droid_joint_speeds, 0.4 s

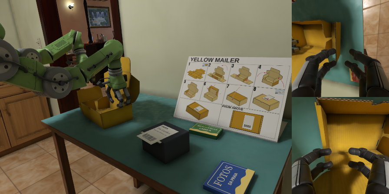R joints -17 1 46 62 142 127 67, 529 -31 80, 8 15 -99, 6 99 15, 38, tips 18 -27 130, 18 26 130, -18 27 131, -18 -27 131. L joints 19 5 60 46 137 153 11, 539 265 156, 2 -34 -94, 8 94 -34, 33, tips 18 30 147, 18 -19 147, -18 -18 147, -18 20 147. Torso joints 718. Base. Camera 40 -821 388, 61 73 -29, 75 -66 -8

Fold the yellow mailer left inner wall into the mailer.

[0.00, 0.00, 0.00, 0.00, 0.00, 0.00, 0.00, 0.65, 0.000, 0.003, 0.000, 0.000, 0.000, 0.000, 0.000, 0.000, 0.000, 0.000, 0.000, 0.000, 0.07, 0.25, -0.75, 0.11, 0.55, -0.66, 0.32, 1.00, 0.000, -0.038, -0.010, 0.000, 0.039, -0.017, 0.000, 0.037, -0.017, 0.000, -0.040, -0.017, 0.000, 0.000, 0.000, 0.000]
